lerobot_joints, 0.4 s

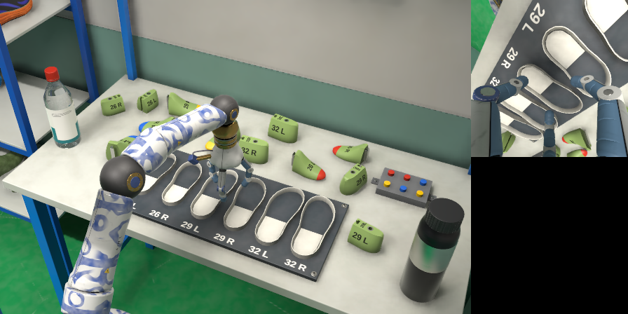R joints -26 39 -31 61 15 85 -28, 602 83 106, -1 -6 -100, 88 47 -3, 77, tips 0 -47 147, 40 23 147, -40 23 147. Torso joints 505. Base. Camera -199 -672 1156, 56 51 -65, 68 -74 1
{"j1.pos": -26.3, "j2.pos": 38.6, "j3.pos": -30.8, "j4.pos": 61.1, "j5.pos": 15.5, "j6.pos": 85.0, "j7.pos": -28.5, "grip.pos": 54, "thumb_x.pos": 0.0, "thumb_y.pos": -46.7, "thumb_z.pos": 146.8, "index_x.pos": 40.1, "index_y.pos": 23.1, "index_z.pos": 146.8, "middle_x.pos": -40.1, "middle_y.pos": 23.1, "middle_z.pos": 146.8, "t1.pos": 505.4, "forward.pos": 0.0, "left.pos": 0.0, "turn_left.pos": 0.0}

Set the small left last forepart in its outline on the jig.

{"j1.pos": -26.3, "j2.pos": 38.6, "j3.pos": -30.8, "j4.pos": 61.2, "j5.pos": 15.5, "j6.pos": 85.0, "j7.pos": -28.5, "grip.pos": 55, "thumb_x.pos": 0.0, "thumb_y.pos": -46.5, "thumb_z.pos": 146.8, "index_x.pos": 40.5, "index_y.pos": 23.2, "index_z.pos": 146.8, "middle_x.pos": -40.5, "middle_y.pos": 23.2, "middle_z.pos": 146.8, "t1.pos": 505.4, "forward.pos": 80.1, "left.pos": -57.9, "turn_left.pos": 4.2}
